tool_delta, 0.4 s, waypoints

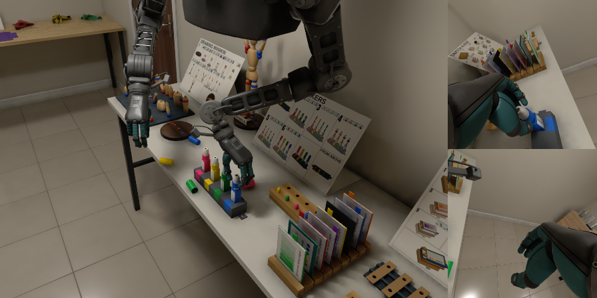R -243 563 923, 0 100 0, -5 0 -100, 40, tips 15 19 125, 23 74 125, 6 75 125, -10 40 66. L 44 659 843, 0 100 -1, -79 1 61, 31, tips 16 -24 125, 24 -71 125, 7 -70 125, -10 -40 66. Base. Camera 1585, 1 54 84, 100 -1 0

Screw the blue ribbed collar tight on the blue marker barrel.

R500500500500500500501t500500500i500500500r500500500 L500500508500500500475t499492500i500508500m500508500r500500500 B500500500
